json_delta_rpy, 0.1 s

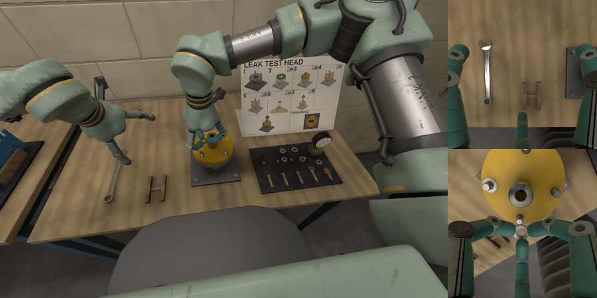R 443 0 998, 5 2 -100, -94 -34 -5, 17, tips 0 -18 132, 14 8 132, -14 8 132. L 478 216 1029, 48 0 -88, 43 -87 23, 142, tips 0 82 147, 71 -41 147, -71 -41 147. Base. Head -8 52. Camera 101 -9 1392, 61 -9 -79, -14 -99 0

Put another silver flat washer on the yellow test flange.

{"right": {"position": {"x": -0.2, "y": 1.4, "z": -8.6}, "rotation": {"roll": -0.3, "pitch": 0.4, "yaw": -0.4}, "grip": 0.02}}
